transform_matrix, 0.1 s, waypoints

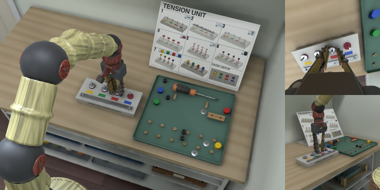R 578 174 51, 0 1 -100, 7 -100 -1, 30. Camera 35 -401 1153, 44 35 -83, 60 -80 -3
matrix: 0.997 0.074 -0.001 0.578 0.074 -0.997 0.007 0.174 0.000 -0.007 -1.000 0.051; gripper: 0.030

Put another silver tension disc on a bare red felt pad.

matrix: 0.998 0.064 0.005 0.578 0.064 -0.998 0.007 0.174 0.005 -0.006 -1.000 0.051; gripper: 0.034
